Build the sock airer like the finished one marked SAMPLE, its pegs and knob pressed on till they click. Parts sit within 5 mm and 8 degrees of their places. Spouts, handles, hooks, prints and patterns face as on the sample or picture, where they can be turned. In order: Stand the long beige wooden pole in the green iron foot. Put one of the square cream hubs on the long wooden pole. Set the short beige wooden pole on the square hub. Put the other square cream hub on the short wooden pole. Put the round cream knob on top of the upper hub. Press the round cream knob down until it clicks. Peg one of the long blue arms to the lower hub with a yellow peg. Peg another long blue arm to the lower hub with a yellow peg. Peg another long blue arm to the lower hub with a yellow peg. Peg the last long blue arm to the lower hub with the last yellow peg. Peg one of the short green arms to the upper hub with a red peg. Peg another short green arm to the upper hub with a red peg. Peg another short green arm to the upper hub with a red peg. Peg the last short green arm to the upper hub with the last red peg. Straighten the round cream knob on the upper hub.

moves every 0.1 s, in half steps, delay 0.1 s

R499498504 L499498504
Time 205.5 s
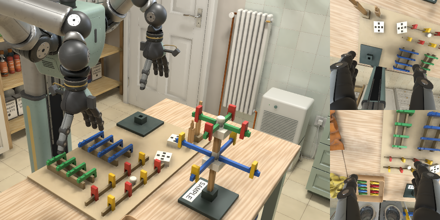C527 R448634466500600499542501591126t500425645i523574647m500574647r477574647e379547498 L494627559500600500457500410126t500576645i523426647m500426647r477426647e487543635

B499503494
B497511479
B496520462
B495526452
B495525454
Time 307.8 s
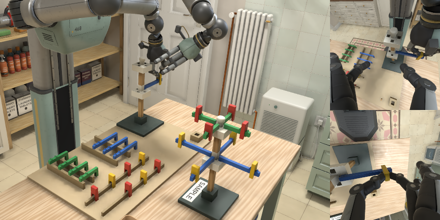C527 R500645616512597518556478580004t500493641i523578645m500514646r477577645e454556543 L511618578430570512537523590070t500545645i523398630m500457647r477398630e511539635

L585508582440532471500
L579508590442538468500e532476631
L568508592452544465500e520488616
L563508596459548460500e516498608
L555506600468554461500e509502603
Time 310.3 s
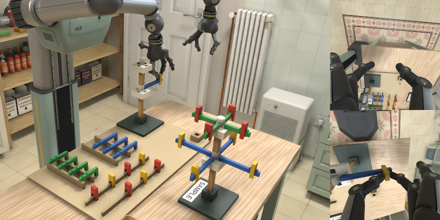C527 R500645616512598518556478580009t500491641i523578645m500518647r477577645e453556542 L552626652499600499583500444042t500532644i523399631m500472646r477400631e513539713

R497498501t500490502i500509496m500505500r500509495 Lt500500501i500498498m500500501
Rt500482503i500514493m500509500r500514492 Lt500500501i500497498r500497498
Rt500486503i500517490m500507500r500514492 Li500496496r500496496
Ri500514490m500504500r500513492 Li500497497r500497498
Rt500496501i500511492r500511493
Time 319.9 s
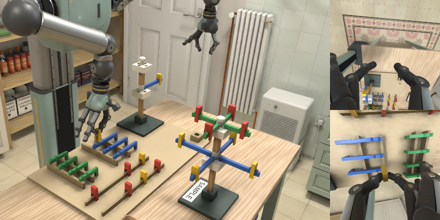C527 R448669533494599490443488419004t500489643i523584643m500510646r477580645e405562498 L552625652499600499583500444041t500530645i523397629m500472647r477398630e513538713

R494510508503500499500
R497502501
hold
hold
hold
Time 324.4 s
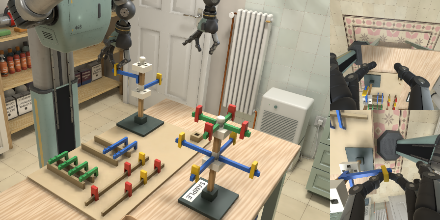C527 R458633607486599509417483552004t500490642i523578645m500512645r477577645e441535536 L552626652499600499583500444041t500530645i523397629m500472647r477398630e513538713

R499536516
R497524498
R496508495
hold
hold
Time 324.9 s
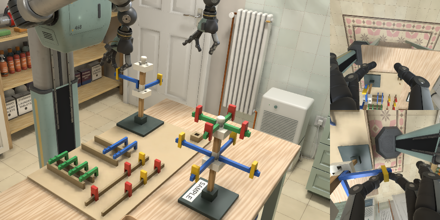C527 R458639609486598510418483555004t500490642i523578645m500512645r477577645e444539537 L552625652499600499583500444041t500530645i523397629m500472647r477398630e513538713

R503498507496500502500
R507496512494500505500
R504496508
hold
hold
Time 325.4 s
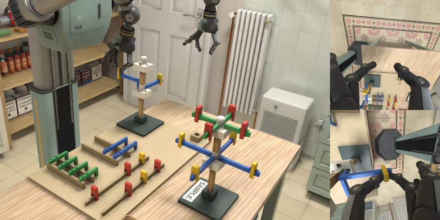C527 R460638611483598507419482555004t500490642i523578645m500512645r477577645e446538541 L553626652499600499583500444041t500530645i523397629m500472647r477398630e513538713

hold
hold
hold
hold
hold
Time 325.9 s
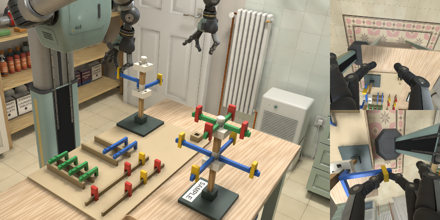C527 R459638611483598507419482555004t500490642i523578645m500512645r477577645e446538541 L552625652499600499583500444041t500530645i523397629m500472647r477398630e513538713

R496500499
hold
hold
R496500499500498500500
R494502501501498503500
R496502502
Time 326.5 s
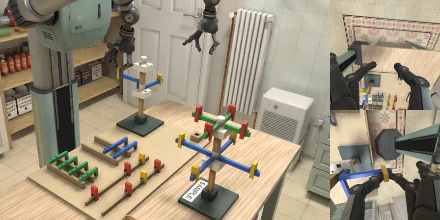C527 R459639611483598507418482555004t500490642i523578645m500512645r477577645e446539541 L552625652499600499583500444041t500530645i523397629m500472647r477398630e513538713

R497504501500500500500
R497504498
R497504498
R496506499
R497508501
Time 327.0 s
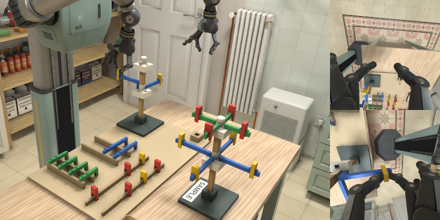C527 R459640611482598507418481555004t500490642i523578645m500512645r477577645e446540541 L552625652499600499583500444041t500530645i523397629m500472647r477398630e513538713

hold
hold
hold
R495498497504500498500 L480502494492504502500t500501500m500498500
R495498497505500496500 L462506489481508506500t500504500m500495500
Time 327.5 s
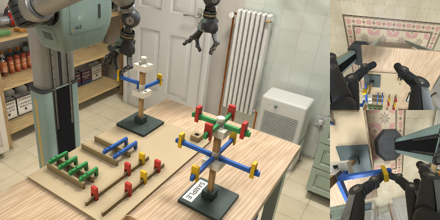C527 R459641611482598508418481555004t500490642i523578645m500512646r477577645e446541540 L552626652499600499582500443041t500530645i523397629m500472647r477398630e513540715

R494498498505500496500 L438514482470512511500t500508500m500492500e490568568
R494498498505500496500 L415520476459516513500t500510500m500490500e484606588
L398526472448518516500t500512500m500488500e468636597
L392528467443518517500t500513500m500488500e450640592
L386530466439520514500t500513500m500488500e430634585
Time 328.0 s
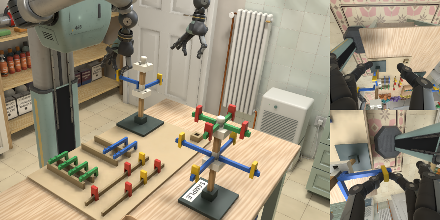C527 R459641610485598512418481554004t500490642i523578645m500512646r477577645e445541537 L531631645485592464574486435063t500541645i523397629m500460647r477398630e505569738

L388530465439518512500t500513500m500488500e415612575
L385532463439518512500t500513500m500488500e407586562
L384532464438516509500m500491499e406558552
Rt500537472m500445447 L385532463437514508500e419520541
L386532461437510508500e451488525
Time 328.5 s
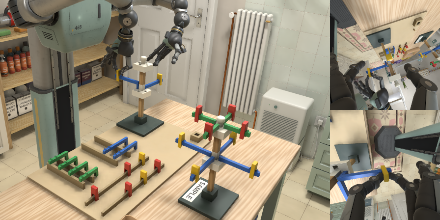C527 R459641610485598512418481554004t500490642i523578645m500512646r477577645e445541537 L501639634469558424566456439096t500558646i523397629m500444647r477398630e481588754

L396532458443508505500m500499500e503470502
L412528455454504503500e559468475
L435524450472502502500e586480455
L455520445487500501500
L466518443496500499500
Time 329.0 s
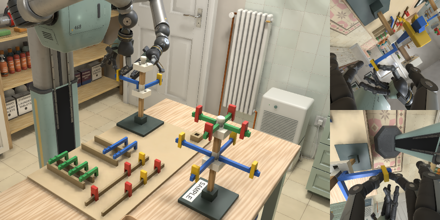C527 R459641610485598512418481554004t500490642i523578645m500512646r477577645e445541537 L478645621463522410565437457099t500559645i523397629m500442647r477398630e495583747

L472514449e564516445
L476510457e545522456
L478508461e534526465
L484506467e528522466
L485508473e521522473
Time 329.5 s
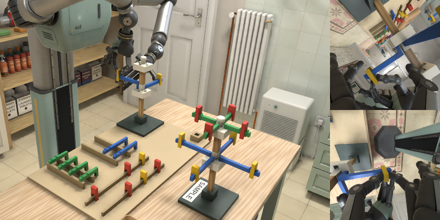C527 R459641610485598512418481554004t500490642i523578645m500512646r477577645e445541537 L472649609463521410565437458099t500559645i523397629m500442647r477398630e508588735

L486506474
L485506475
hold
L495498497
L496498499
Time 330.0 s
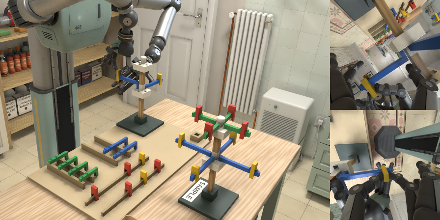C527 R459641610485598512418481554004t500490642i523578645m500512646r477577645e445541537 L470650603463522410565437458099t500559645i523397629m500442647r477398630e511592731

hold
hold
R497500498501500498500 L497504501
R496502499501500496500 L496510502
R496502499 L494514501
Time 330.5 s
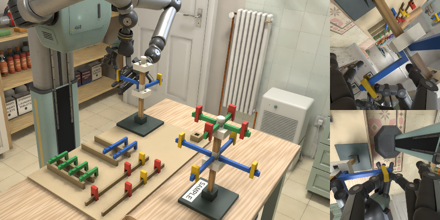C527 R459641610485598512418481554004t500490642i523578645m500512646r477577645e445541537 L470651603463522410565437458099t500559645i523397629m500442647r477398630e511592730

R496504499 L494516501
R496506499 L497512501
R497506501 L498508499
hold
Lt500501499
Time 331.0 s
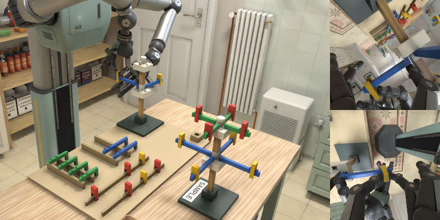C527 R459643610487598512418482554004t500490642i523578645m500512646r477577645e445542537 L470654604463522410565437458100t500559645i523397629m500442647r477398630e512594729

hold
hold
R497504498 L497504501
R497510498 L497510501
R496510499 L497512501
R497508501 L498510499
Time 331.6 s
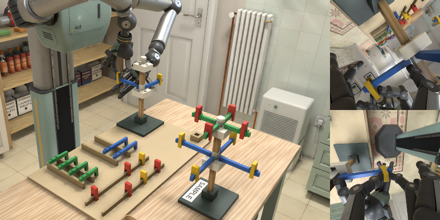C527 R459644610487598512418482554004t500490642i523578645m500512646r477577645e446543537 L470656604463522410565437458101t500560645i523397629m500442647r477398630e512594729

R497506501 L497510498t500499500
R497504501 L496508499
Lt500499501
L497502501
hold
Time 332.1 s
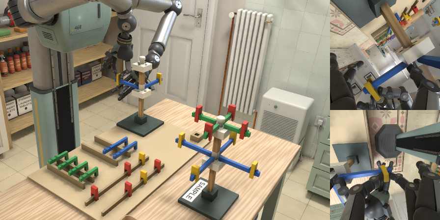C527 R459646610487598512418482554004t500490642i523578645m500512646r477577645e447544537 L470658604463521410565437458102t500561645i523397629m500442647r477398630e513596727

Lt500497501
hold
hold
L498484499
L499468502t500496500
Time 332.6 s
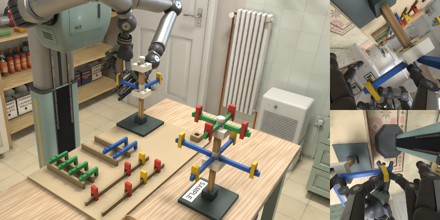C527 R459646610487598512418482554004t500490642i523578645m500512646r477577645e447544537 L470657604463522410565437458101t500560645i523397629m500442647r477398630e512595728

L502460508t500498500
L508460517t500500499
L510470524
L509484526
L510490528t500501500
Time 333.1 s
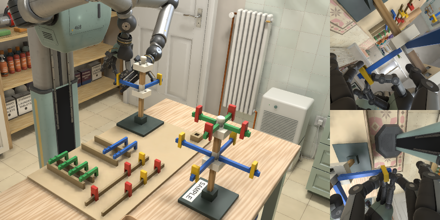C527 R459646610487598512418483554004t500490642i523578645m500512646r477577645e447544537 L473649609463522410565437458099t500559645i523397629m500442647r477398630e506589736

L511490534
L515488542
L518488548
L522484553502500501500
L530482555506500499500
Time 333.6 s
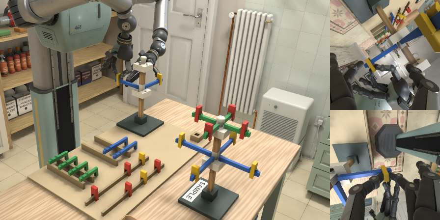C527 R459646610487598512418482554004t500490642i523578645m500512646r477577645e447544537 L477646619463522410565437458100t500560645i523397629m500442647r477398630e498583745

L552478552521500497500
L573472545537498499500e446484533
L592468539550494498500e470494519
L604468535559490495500
L612466535563488492500
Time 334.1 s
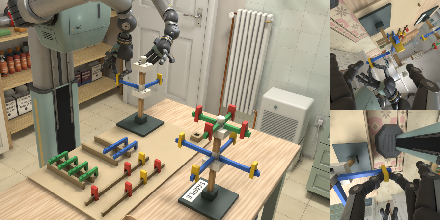C527 R459646610487598512418483554004t500490642i523578645m500512646r477577645e446544537 L499640634468554422567455441100t500560645i523397629m500442647r477398630e484577754

L610464534563486492500
L611464532563484490500
L603466529558484489500
L568474517542488492500
L534486506523494494500
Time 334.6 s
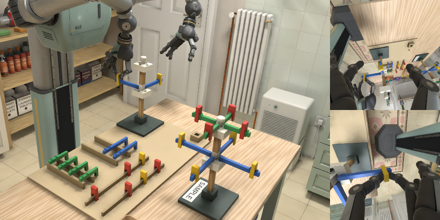C527 R459646610487598512418482554004t500490642i523578645m500512646r477577645e446544537 L526632643481587454573481434100t500560645i523397629m500442647r477398630e501576742

L518492505513496495500
L515492506512498496500
L515492503512498496500e521486476
L518494502512496496500e515470481
R497500498 L519494504511496495500e510464485
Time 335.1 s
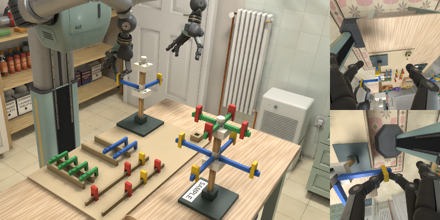C527 R459646610487598512418483554004t500490642i523578645m500512646r477577645e446544537 L532631645485593466575488435100t500560645i523397629m500442647r477398630e510572734

L518492505511496495500e511466481
L517490507512496496500e513464477
L517492507511496498500e512466479
L528490509516494494500e514454469
L552484516531490490500e523420441
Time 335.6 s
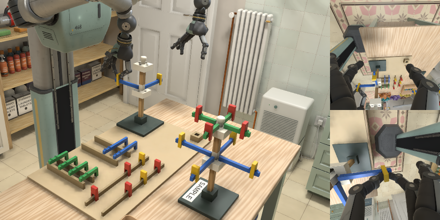C527 R459646610487598512418483554004t500490642i523578645m500512646r477577645e446544537 L539629648490597476577493437100t500560645i523397629m500442647r477398630e512562729

L569476520538486487500e522398421
L558478518531488487500e513418431
L535486512521492490500e508452452
L512494508e505480475
hold
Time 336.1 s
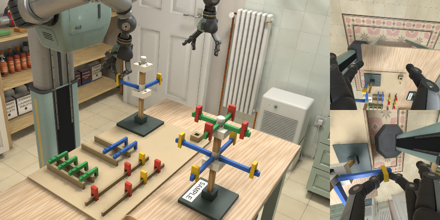C527 R459646610487598512417482554004t500490642i523578645m500512646r477577645e446544537 L552625652499600499582500443100t500560645i523397629m500442647r477398630e516545715

L496498502
hold
hold
Rt500525485m500459473 Lt500497500m500503500
Rt500504498m500492497 Lt500493500m500506500
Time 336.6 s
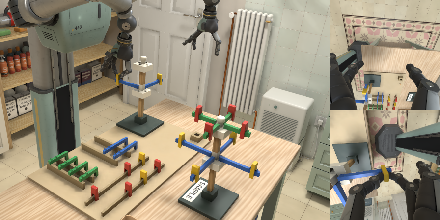C527 R459646610487598512418482554004t500490642i523578645m500512646r477577645e446544537 L552625652499600499582500443100t500560645i523397629m500442647r477398630e515545715

Rt500499500m500499500 Lt500490500m500509500
Rm500500499 Lt500490500m500511500
Rt500500499m500500499 Lt500492500m500512500
Rt500500499 Lt500494500m500512500
Rt500497500m500502500 Lt500495500m500512500
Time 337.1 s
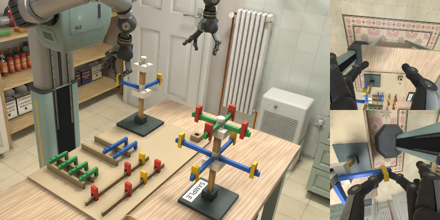C527 R459646610487598512418482554010t500488642i523578645m500515646r477577645e446544537 L552625652499600499582500443073t500548645i523397629m500458647r477398630e516545715

Rt500489502i500511494m500508500r500511494 Lt500494500m500512500
Rt500484502i500516491m500512500r500517491 Lt500492500m500511500
Rt500488502i500519488m500508500 Lt500491500m500505500
Rt500494501i500514490r500512492 Lt500490500m500504500
Rt500498501i500510492r500510492 Lt500490500
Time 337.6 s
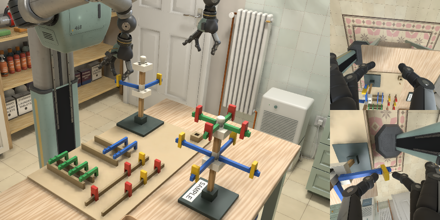C527 R459646610487598512418482554033t500474644i523596634m500525646r477594636e446544537 L552625652499600499582500443051t500538645i523397629m500470647r477398630e516545715

Lt500492499i500502502m500514497r500500499
Rr500505495 Lt500499500i500500501m500501500r500499499
Ri500502498r500503498 Lt500499500
Lt500497500
Lr500497497
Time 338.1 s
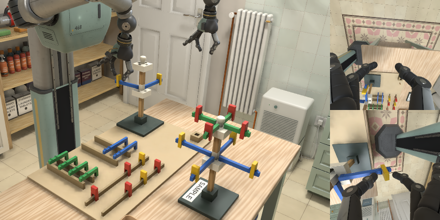C527 R459646610487598512418482554034t500474645i523602629m500525646r477603629e446544537 L552625652499600499582500443042t500532645i523398630m500473646r477400631e516545715

Li500499499
Lr500497497
hold
R497494501
R496484499
R497472498e488478499
R497462501
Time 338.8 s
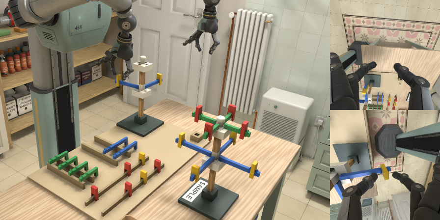C527 R458644610487598512418483554034t500474645i523602629m500525646r477603629e445542537 L552625652499600499582500443040t500530645i523399630m500472647r477400631e516545715

R487460487500496500500
R467472453500490500500
R457486417501478496500
R467494393502460494500
R488496383500444493500e429482442
